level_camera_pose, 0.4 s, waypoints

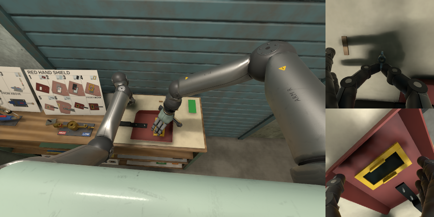R 5 695 335, -18 98 -1, -63 -12 -77, 124, tips 0 -70 146, 23 70 147, 0 71 147, -23 71 147. L -232 712 492, -4 100 5, 99 5 -12, 0, tips 0 11 145, 23 -80 145, 0 -4 146, -23 -85 143. Base. Head 4 57. Camera 769, 0 84 54, 100 0 0
R501674334482598499437488423124t500500500i500500500m500500500r500500500 L442678373496600505599505488000t500500500i500500500m500500500r500500500 B500500500 E500500

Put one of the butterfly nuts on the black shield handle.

R502680334474597498474492404126t500495500i500505500m500502500r500503500 L445677364500600504585502447000t500488494m500519490r500496498 E499500
